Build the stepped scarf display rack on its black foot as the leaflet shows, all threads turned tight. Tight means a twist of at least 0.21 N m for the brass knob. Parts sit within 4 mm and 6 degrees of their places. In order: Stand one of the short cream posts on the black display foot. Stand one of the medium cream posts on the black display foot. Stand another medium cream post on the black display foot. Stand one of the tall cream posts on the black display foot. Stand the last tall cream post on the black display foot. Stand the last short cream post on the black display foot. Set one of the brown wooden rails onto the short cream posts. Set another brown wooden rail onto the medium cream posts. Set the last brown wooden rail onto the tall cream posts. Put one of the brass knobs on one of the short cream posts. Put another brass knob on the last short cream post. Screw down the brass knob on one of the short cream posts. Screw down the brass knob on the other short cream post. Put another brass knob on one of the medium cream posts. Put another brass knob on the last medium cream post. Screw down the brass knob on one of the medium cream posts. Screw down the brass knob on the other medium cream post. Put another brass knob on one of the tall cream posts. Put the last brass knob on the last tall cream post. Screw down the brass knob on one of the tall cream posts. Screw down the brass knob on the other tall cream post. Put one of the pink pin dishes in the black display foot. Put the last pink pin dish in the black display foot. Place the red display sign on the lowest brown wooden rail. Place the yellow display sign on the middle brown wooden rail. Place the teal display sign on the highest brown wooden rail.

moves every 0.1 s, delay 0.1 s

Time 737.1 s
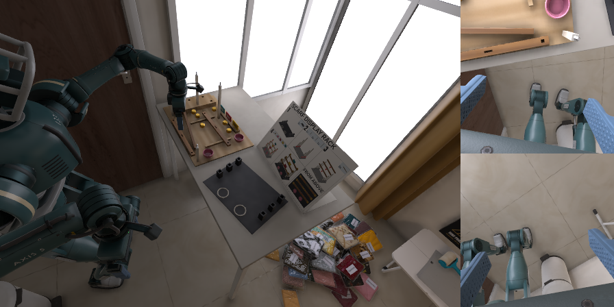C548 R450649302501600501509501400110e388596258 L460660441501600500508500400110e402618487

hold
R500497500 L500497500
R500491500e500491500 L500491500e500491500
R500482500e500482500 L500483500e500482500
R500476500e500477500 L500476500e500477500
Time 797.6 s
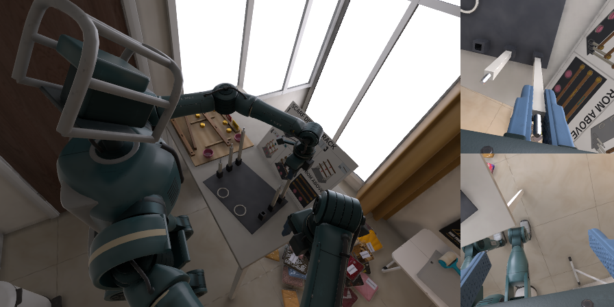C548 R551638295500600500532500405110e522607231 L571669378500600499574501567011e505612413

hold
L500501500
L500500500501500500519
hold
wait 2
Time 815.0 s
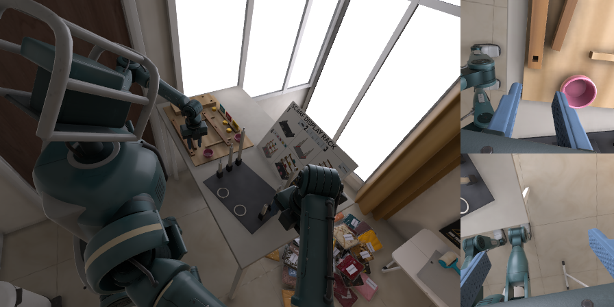C548 R547638309500600500547500412110e529607241 L472698438499600499592501539035e408619464

L482512519500492500500
L491506510501496500500
L497502503
hold
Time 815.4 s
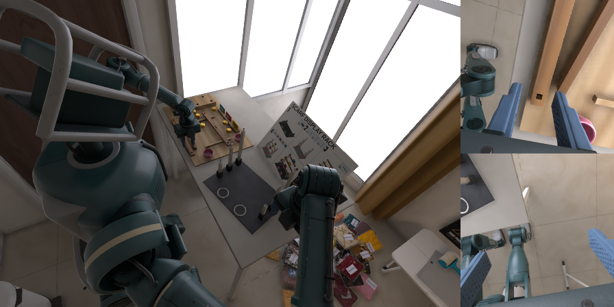C548 R547638309500600500547500412110e529607241 L466702445499600499588501548035e398621463

hold
hold
B500504500
B500512500
B500520501
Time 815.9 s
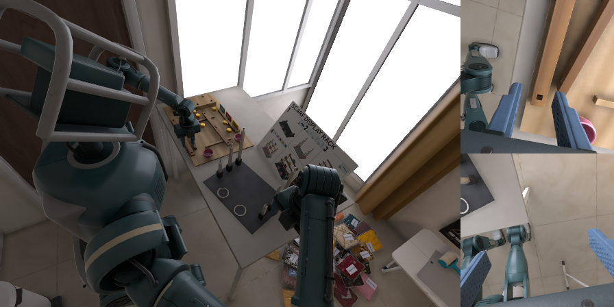C548 R547638310500600500547500412110e529607242 L465702445499600499588501548035e398621464

B500526501
B500530501
B500531501
B500529501
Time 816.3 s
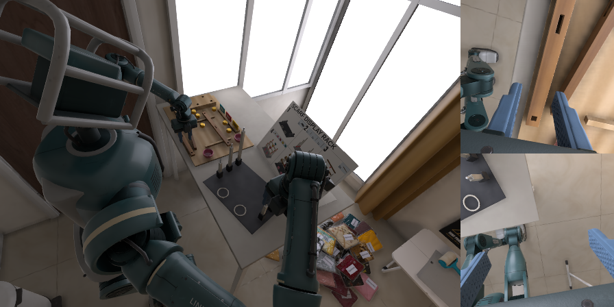C548 R542638319500600500548500412110e524607251 L460702454499600499588501548035e393621473

B499525501
B499519501
B500511501
hold
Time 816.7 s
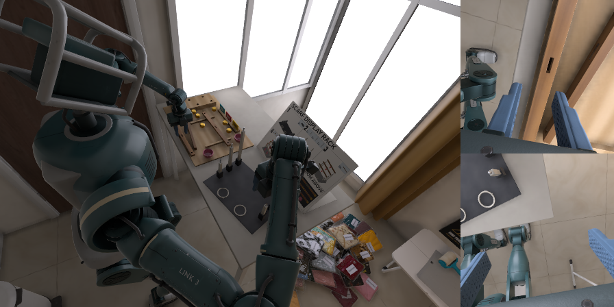C548 R536638330500600499548500412110e519607261 L454702464499600499587501549035e387621482

hold
hold
hold
hold
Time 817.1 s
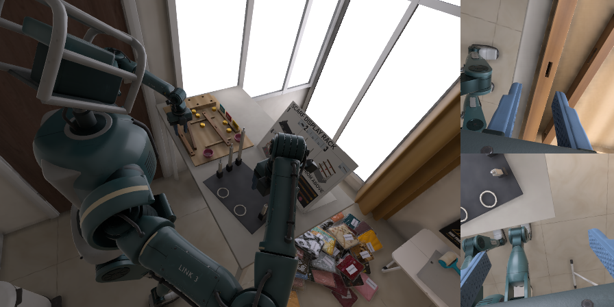C548 R536638330500600500548500412110e518607262 L454702464499600499587501549035e386621483

hold
hold
L500499506
L500499512500500499500
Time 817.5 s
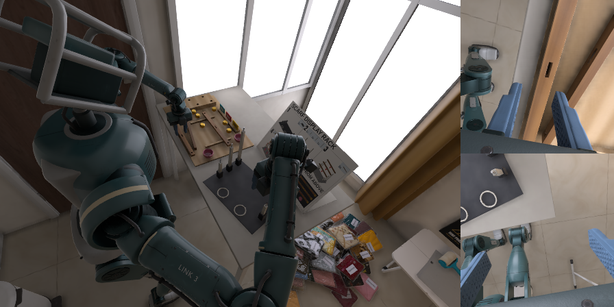C548 R536638330500600500548500412110e518607262 L454702465499600499587501548035e386621483

L500499513
L500499510
hold
L500500502
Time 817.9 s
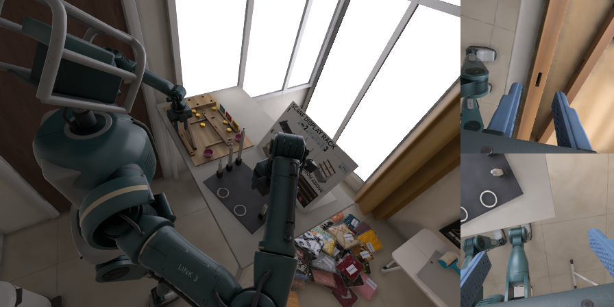C548 R536638330500600500548500412110e518607262 L454702470500600499587500549035e385621483

hold
L500500500
L500502500
L500512500
L500523500501500499500
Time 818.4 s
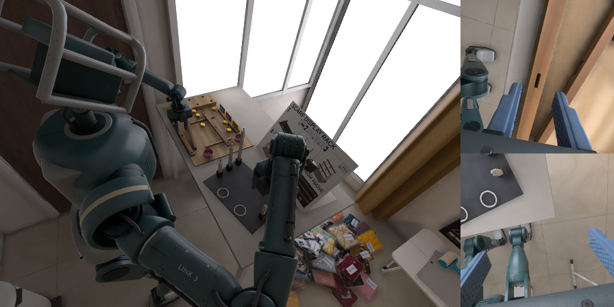C548 R536638330500600500548500412110e518607262 L454702470500600499587500549035e385621483

L500527500
L500524499
L500513499
L501504500
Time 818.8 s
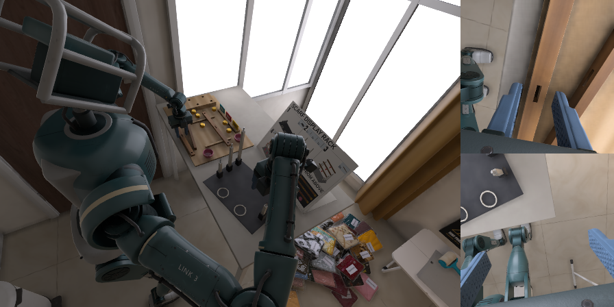C548 R536638330500600500548500412110e518607262 L454712470500600500587500549035e388623483

hold
L500500500500501500465
hold
hold
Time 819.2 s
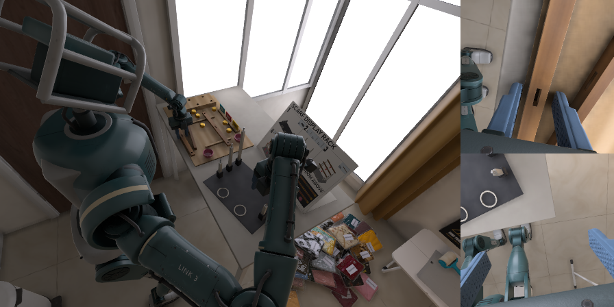C548 R536638330500600500548500412110e518607262 L454713470501600500588499548035e388624483

hold
hold
hold
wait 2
L502485498
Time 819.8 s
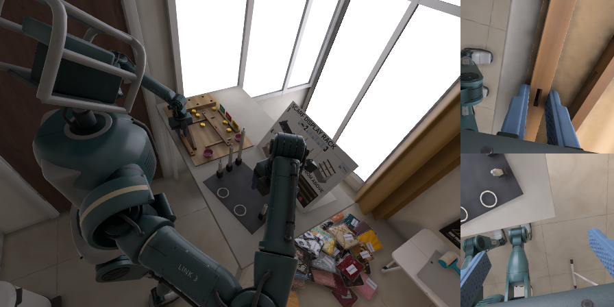C548 R536638330500600500548500412110e518607262 L454713470501600500588499548019e388624483

L505471494500499500500
L512465486500498500500
L519466478
L526468471500498501500e528491504
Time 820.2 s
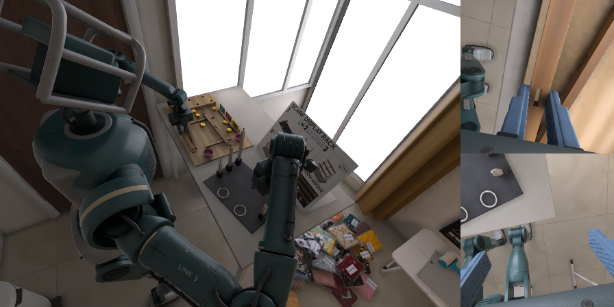C548 R536638330500600500548500412110e518607262 L456703467501600500587499549019e388622483

L528471467500497500500e536490504
L529473465500497500500e538489501
L529474465499498500500
L530474465499498500500
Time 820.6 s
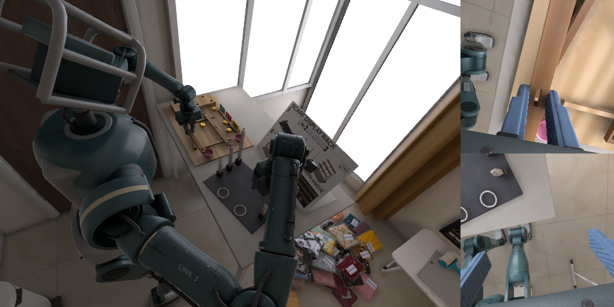C548 R536638330500600499548500412110e518607262 L468690453501600500585499552019e402618484

L530475465500497500500
L531482464500497500500
L533489461499497500500e550492484
L534496460499497500500
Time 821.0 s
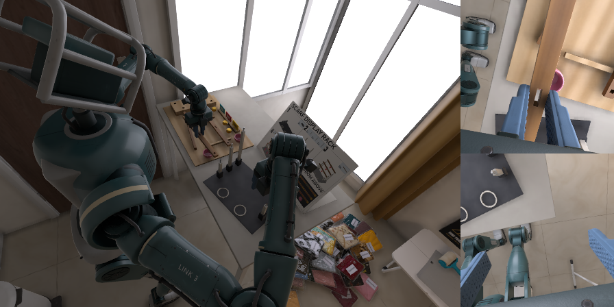C548 R536638330500600499548500412110e518607262 L481680438500600500583500556019e421614482

L533498460500497500500
L533500460500497499500
L534500460500497499500
L534500461500497500500
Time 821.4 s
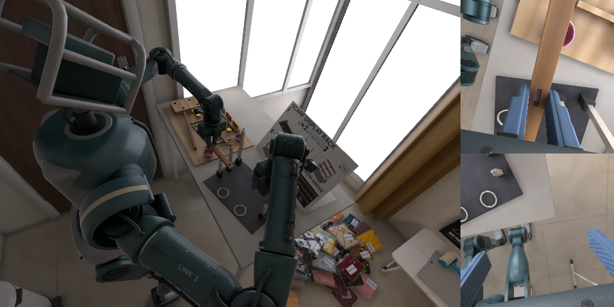C548 R536638330500600499548500412110e518607262 L496679420500600499580501559019e442613472

L534500460500498500500
L534499459500498499500
L534499459499497499500e532500461
L534500460499497499500
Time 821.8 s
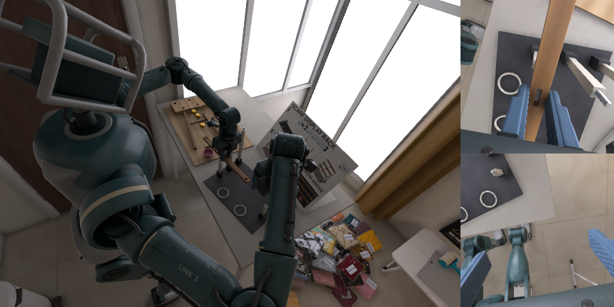C548 R536638330500600499548500412110e518607262 L511679403499600499578501563019e460614457

L533501461500497499500
L528503467500498499500
L521504476500498499500
L511503488
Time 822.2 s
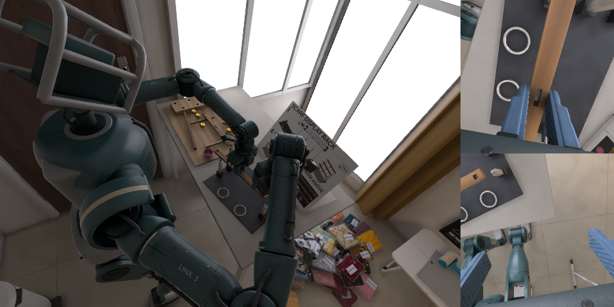C548 R536638330500600499548500412110e518607262 L524679386499600499575502566019e471615439

L504501496
hold
L500500501
hold
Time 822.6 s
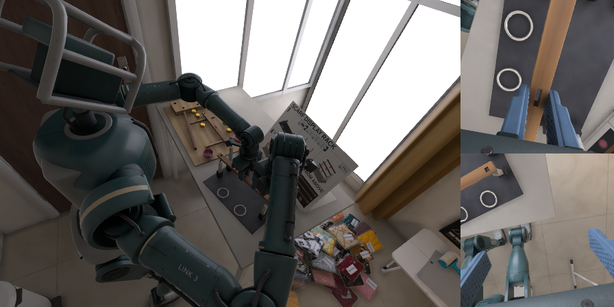C548 R536638330500600499548500412110e518607262 L527680383500600499574501567019e473616434

hold
L499506499
L499511498
L499511499
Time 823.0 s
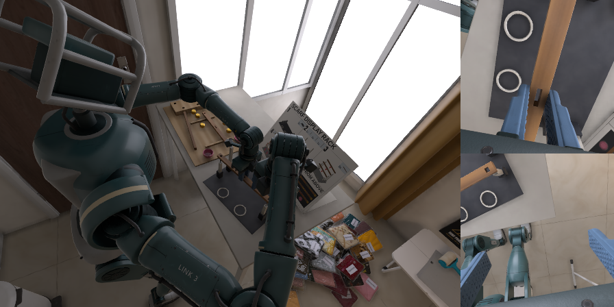C548 R536638330500600500548500412110e518607262 L527682383500600499574501567019e473617435

L499507501
L499505501
L499505500
L500507500
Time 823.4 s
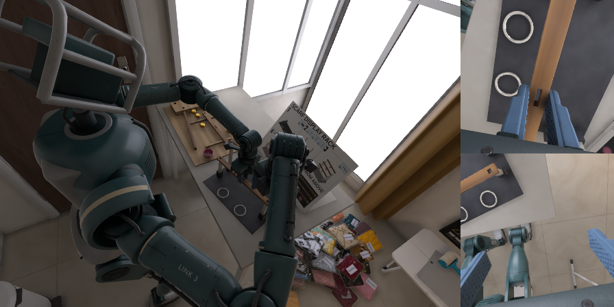C548 R536638330500600500548500412110e518607262 L527685383500600499574501567019e473619435

L500508500
L500505500
hold
hold
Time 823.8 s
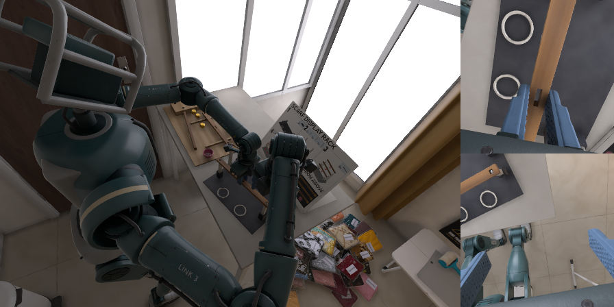C548 R536638330500600500548500412110e518607262 L527688383500600499574501567019e473620434

L500504500
L500508500500501500517
L500507500
hold
hold
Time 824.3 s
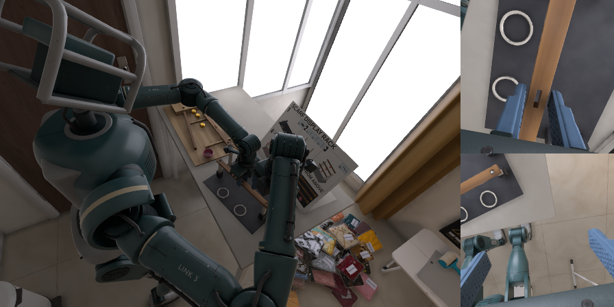C548 R536638330500600500548500412110e518607262 L527690383500600499575501566031e473622434

L500498500
L500489500
L500481501
L499483502
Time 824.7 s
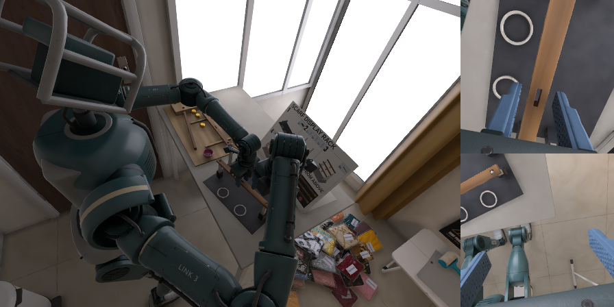C548 R536638330500600500548500412110e518607262 L527688383500600499575501566036e473621434

L497488504500500500494
L490484515500502500500
L483476527500503500500
L478474535500504500500
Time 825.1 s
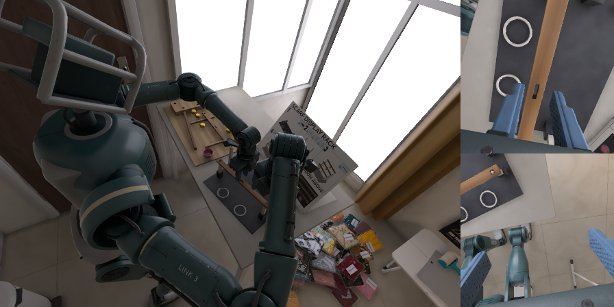C548 R536638330500600500548500412110e518607262 L525681386500600499576501565030e471616439

L476476538500504500500
L475477540500505501500
L474479541500505501500
L474488541500505501500
